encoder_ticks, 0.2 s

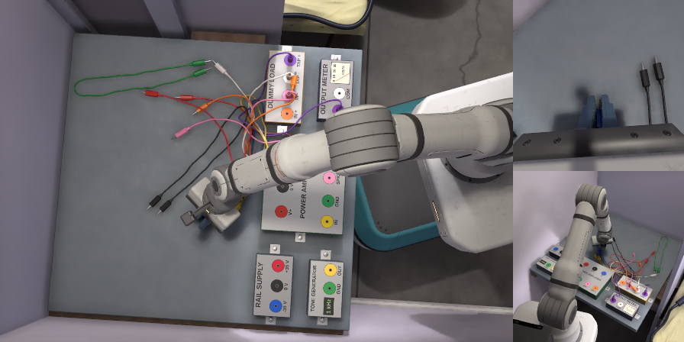R joints 6 46 106 81 16 69, 675 -9 21, 44 22 -87, 46 -89 0, 9. Torso joints 507. Base. Camera 551 51 1427, -2 -9 -100, -96 27 -1
2121,2574,3255,2972,2227,2831,9,507,0,0,2048

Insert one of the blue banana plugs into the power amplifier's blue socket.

2121,2578,3253,2977,2227,2826,10,507,0,0,2048
